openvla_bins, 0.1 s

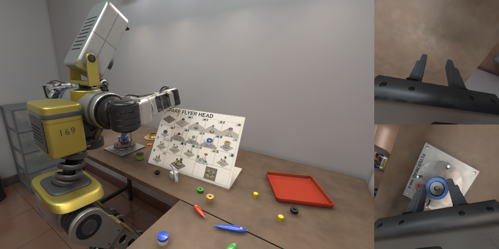R -363 62 1084, -35 91 23, -9 -28 96, 44. L -561 -73 1316, -1 96 28, -90 -14 42, 40. Base. Camera 453, 1 -96 -28

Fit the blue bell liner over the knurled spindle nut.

128 131 129 128 128 128 80 128 128 128 128 128 128 93 128 128 128
